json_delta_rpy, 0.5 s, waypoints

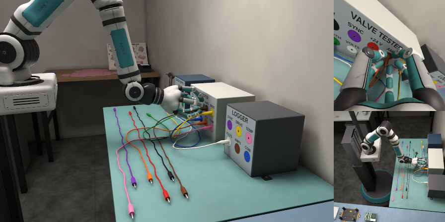R 659 -152 125, 95 -10 -28, -19 -93 -30, 28, tips 0 -23 146, 20 -6 145, 12 17 146, -13 19 146, -21 -10 146. Base. Camera 217 -1003 393, 33 90 -29, 94 -35 -1

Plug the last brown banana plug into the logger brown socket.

{"arm": {"position": {"x": -53.5, "y": -41.0, "z": 26.4}, "rotation": {"roll": 8.2, "pitch": 5.7, "yaw": -8.3}, "grip": 0.21, "thumb": {"thumb_x": 0.0, "thumb_y": -1.6, "thumb_z": 0.5}, "index": {"index_x": 2.3, "index_y": -0.5, "index_z": 0.7}, "middle": {"middle_x": 1.9, "middle_y": 2.3, "middle_z": 1.0}, "ring": {"ring_x": -1.0, "ring_y": 1.1, "ring_z": 0.8}, "little": {"little_x": -2.5, "little_y": 2.4, "little_z": 0.9}}, "base": {"forward": 0.1, "left": 0.0, "turn_left": 0.0}}
